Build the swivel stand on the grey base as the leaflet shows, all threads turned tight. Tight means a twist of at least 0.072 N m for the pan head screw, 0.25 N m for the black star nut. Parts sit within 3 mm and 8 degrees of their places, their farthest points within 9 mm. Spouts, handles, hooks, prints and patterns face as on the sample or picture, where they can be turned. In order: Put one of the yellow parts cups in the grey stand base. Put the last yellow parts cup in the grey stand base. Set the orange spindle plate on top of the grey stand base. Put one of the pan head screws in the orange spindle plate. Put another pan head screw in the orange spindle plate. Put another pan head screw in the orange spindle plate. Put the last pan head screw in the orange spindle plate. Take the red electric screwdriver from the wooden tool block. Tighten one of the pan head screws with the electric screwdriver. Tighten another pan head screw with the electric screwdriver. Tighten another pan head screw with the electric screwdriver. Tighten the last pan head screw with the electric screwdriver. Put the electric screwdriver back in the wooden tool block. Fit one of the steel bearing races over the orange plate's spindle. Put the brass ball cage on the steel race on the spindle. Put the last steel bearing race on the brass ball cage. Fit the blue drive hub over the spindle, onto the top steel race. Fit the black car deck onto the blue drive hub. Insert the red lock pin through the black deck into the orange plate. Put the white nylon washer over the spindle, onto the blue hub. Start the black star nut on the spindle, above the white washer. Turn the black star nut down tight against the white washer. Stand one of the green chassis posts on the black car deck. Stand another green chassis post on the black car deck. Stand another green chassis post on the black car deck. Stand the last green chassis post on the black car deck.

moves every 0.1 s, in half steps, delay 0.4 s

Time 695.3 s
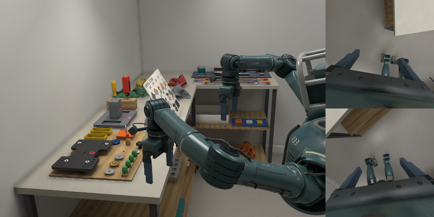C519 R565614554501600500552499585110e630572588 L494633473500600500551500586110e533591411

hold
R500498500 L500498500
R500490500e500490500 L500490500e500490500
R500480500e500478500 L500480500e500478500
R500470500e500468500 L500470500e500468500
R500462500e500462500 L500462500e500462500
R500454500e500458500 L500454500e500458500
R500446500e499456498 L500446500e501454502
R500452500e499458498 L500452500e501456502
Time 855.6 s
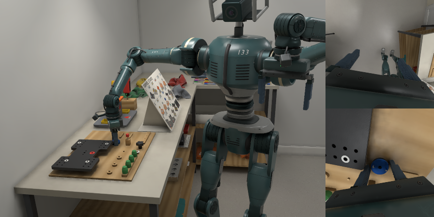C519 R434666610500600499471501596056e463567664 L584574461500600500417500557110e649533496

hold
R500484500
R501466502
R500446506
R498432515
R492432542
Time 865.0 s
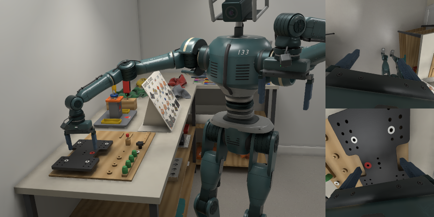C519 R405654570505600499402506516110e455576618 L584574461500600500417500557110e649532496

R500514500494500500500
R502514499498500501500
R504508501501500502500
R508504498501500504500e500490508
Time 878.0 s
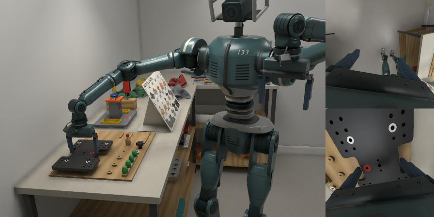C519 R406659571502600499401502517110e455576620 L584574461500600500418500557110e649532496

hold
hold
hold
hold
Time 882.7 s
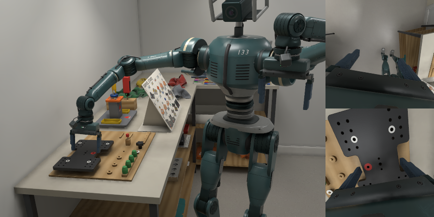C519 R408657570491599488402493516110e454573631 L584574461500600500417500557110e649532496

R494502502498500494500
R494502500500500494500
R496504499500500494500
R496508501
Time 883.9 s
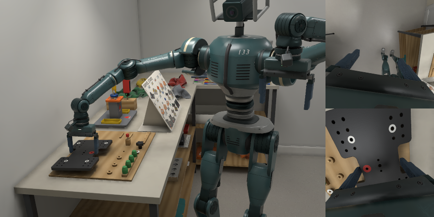C519 R405659570498600491401499517110e455576624 L585574461500600500417500557110e649532496

R501518504
R503510501
R503504501
R503496501
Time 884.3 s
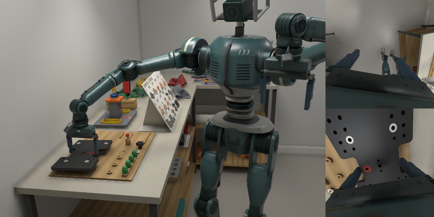C519 R405659570498600500401498517110e455577619 L585574461500600500418500557110e649532496

R503492503
R501488504e499486503
R500484500
R501480496
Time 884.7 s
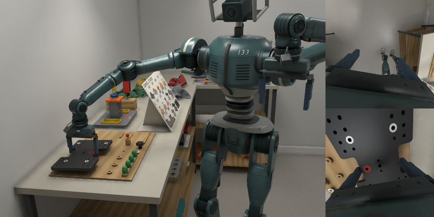C519 R405659570499600500401499517110e455576620 L584574461500600500417500557110e649533496

hold
R499496498
R500500500502500499500
hold
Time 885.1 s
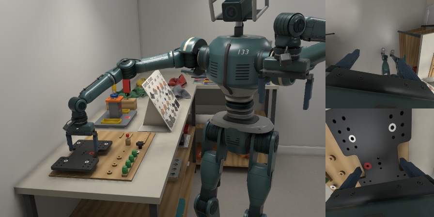C519 R405656570500600500401500517110e455574620 L584574461500600500418500557110e649532496

hold
hold
R498498501500500494493
R496496501498498488500
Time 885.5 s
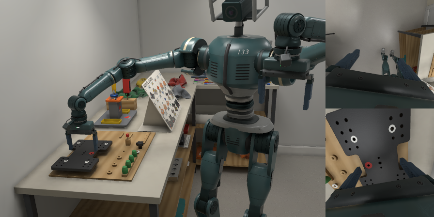C519 R406655570500600500401500517110e455574620 L584574461500600500418500557110e649532496

R498498501498498492504
R500502500499500498500
hold
hold
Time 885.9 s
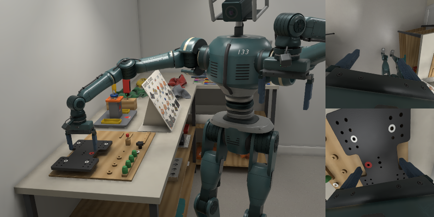C519 R405654570504600500401503517103e455574619 L584574461500600500417500557110e649532496

hold
hold
hold
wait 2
R498502501487502500500
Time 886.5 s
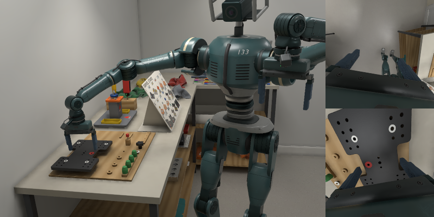C519 R405654570506600500401506516110e455575617 L584574461500600500417500557110e649532496

R496504501477502499500
R497508503479502500500
R498514501486502502500
R499514498
R502514499
R503508497
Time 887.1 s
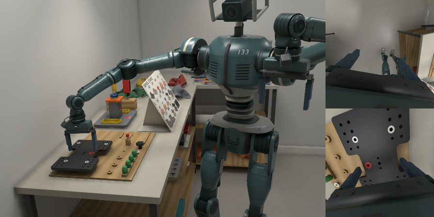C519 R405655570506599491402507516110e455575622 L584574461500600500418500557110e649532496

R506504498501500502500
R508502500501500504500
R506500500500500506500
R504500499500500506500
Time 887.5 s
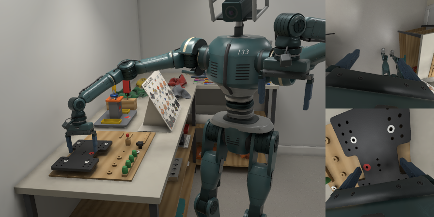C519 R405658570505599485402507517110e455577625 L584574461500600500417500557110e649532496

R504502499502500506500
R504504499501500504500
R504506499501500502500
R504510501508500500500
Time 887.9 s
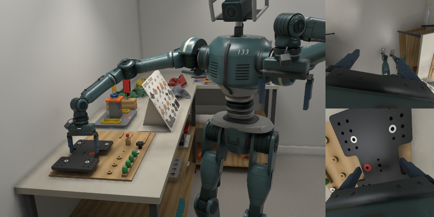C519 R406658570501599485401504517110e455576627 L584574461500600500418500557110e649532496

R504514501516498497500
R504516499518498496500
R502516499518498496500
hold
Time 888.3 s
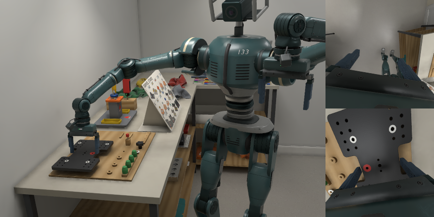C519 R406659570498599487401501517110e454575628 L585574461500600500418500557110e649532496

hold
R502510499501500497500
hold
R502510499
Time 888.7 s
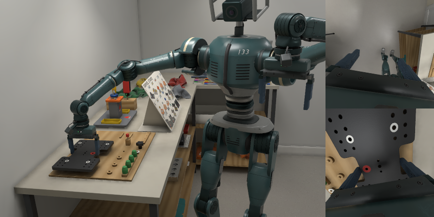C519 R407660570500600499401500516110e455577620 L585574461500600500418500557110e649532496

R502510499502498499500
R501510502514500498500
R499510503522500495500
R498508501506500498500
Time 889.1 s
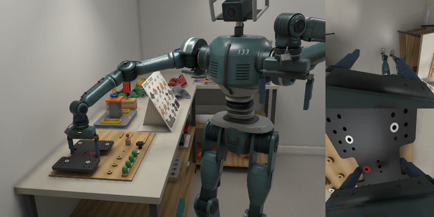C519 R407660570500600500401500517110e455577619 L585574461500600500418500557110e649532496

R500506500482500502500
R499506503470500503500
R499502503470500503500e491488564
R501500502488500502500
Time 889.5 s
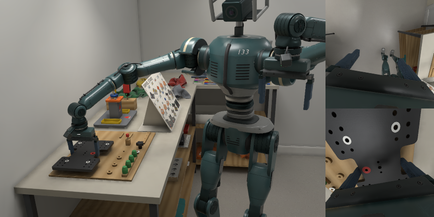C519 R407661570502600509401500517110e457578613 L585574461500600500417500556110e649532496

R501498502506500498500
R500496500513500496500
R500494500514500498500
R500494500510500499500
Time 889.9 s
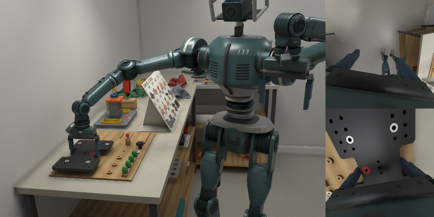C519 R407661570499600491401500516110e455577624 L585574461500600500417500557110e649532496

hold
R500496500
hold
R500498500500500500490
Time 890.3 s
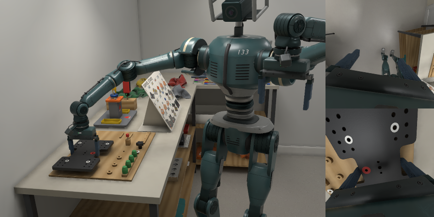C519 R407661570500600499401500516110e455577620 L584574461500600500417500556110e649532496

R500498500500500500490
R500498500499500498490
hold
hold
hold
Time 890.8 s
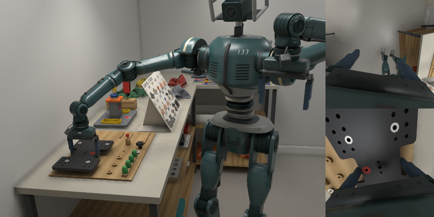C519 R407661570500600500401500516110e455577619 L584574461500600500418500557110e649532496

hold
hold
hold
hold
R502496499
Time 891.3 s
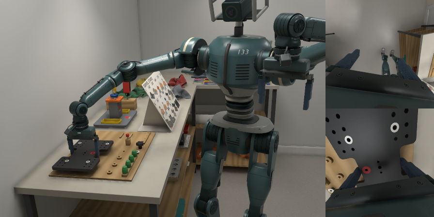C519 R407661570501600500401501516110e455577618 L584574461500600500418500557110e649532496

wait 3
R500488500
R500482500
R500476500
R501474502
R500462515
R503452530
R507448561
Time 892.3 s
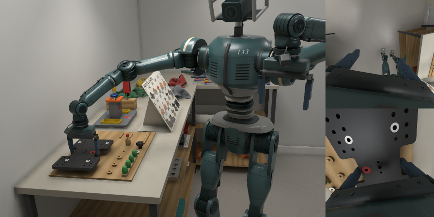C519 R407659570501600500401501516110e455576619 L584574461500600500417500557110e649532496

R511450587
R511452601500500500500
R511452601
R510452599
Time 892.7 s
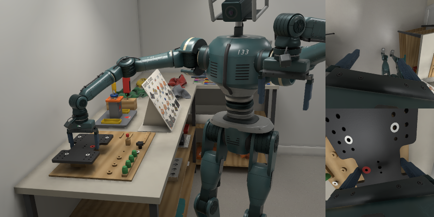C519 R407652573501600500401501516110e454572625 L584574461500600501417500557110e649532496

R510452599
R512452599
R512452599
R510452599
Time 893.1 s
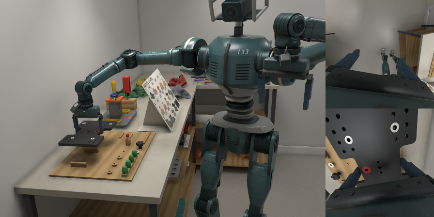C519 R409642593501600500401501516110e456567648 L584574461500600500418500557110e649532496

R511452601e547506569
R510452599e549512562
R512452599e547514555
R512456599e547514550
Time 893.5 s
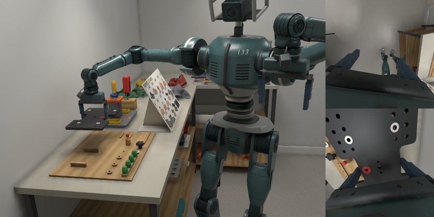C519 R412634612501600500401501516110e464565667 L584574461500600501417500557110e649532496

R511460601
R512464603
R512468605
R512474605
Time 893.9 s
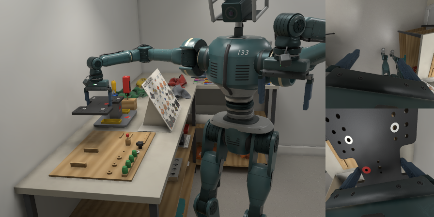C519 R415622636501600500401501516110e475567681 L584574461500600500418500557110e649533496

R512476605e538506526
R513476607e532506521
R513478607e531498519
R513480607e529480518
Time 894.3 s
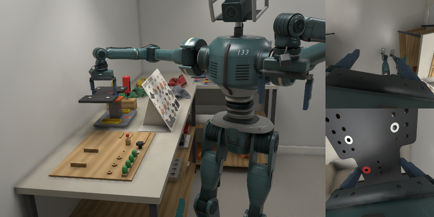C519 R417615659501600500401501516110e485569690 L584574461500600500418500557110e649533496

R512484599502500499500e523474514
R508512567e515492508
R503542529
R500546506
